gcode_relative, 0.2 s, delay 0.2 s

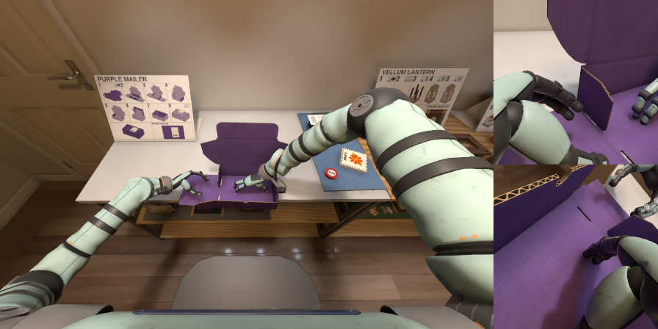R 426 -19 804, -3 0 -100, 2 100 0, 81, tips 13 -21 97, 17 100 97, 3 102 95. L 423 171 853, -16 -78 -60, -97 23 -3, 49, tips 13 -9 105, 18 -70 105, 4 -71 105. Base. Head 0 49. Camera 107 1 1411, 60 0 -80, 0 -100 0

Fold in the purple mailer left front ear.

T1 G91 G1 X-0.4 Y0.2 Z0.1
T2 G91 G1 X-39.6 Y12.6 Z0.7 A1.2 B-1.3 C3.6 S49.2
